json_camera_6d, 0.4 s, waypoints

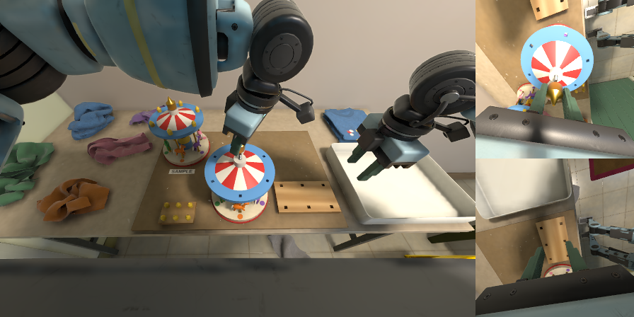R 299 22 392, 0 62 78, 1 78 -62, 43. L 3 -32 363, -21 52 83, -48 68 -55, 29. Base. Head 0 51. Camera 533, 0 -62 -78
{"right": {"position": [0.299, 0.022, 0.392], "rotation": [1.000, -0.011, 0.006, 0.012, 0.781, -0.625], "gripper": 0.043}, "left": {"position": [0.003, -0.032, 0.363], "rotation": [0.854, 0.508, -0.107, -0.476, 0.684, -0.552], "gripper": 0.029}, "base": [0.000, 0.000, 0.000], "head": [0.000, 0.898]}

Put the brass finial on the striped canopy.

{"right": {"position": [0.299, 0.022, 0.391], "rotation": [1.000, -0.011, 0.006, 0.012, 0.781, -0.625], "gripper": 0.043}, "left": {"position": [0.007, -0.021, 0.375], "rotation": [0.856, 0.506, -0.105, -0.477, 0.695, -0.538], "gripper": 0.016}, "base": [0.000, 0.000, 0.000], "head": [0.000, 0.898]}
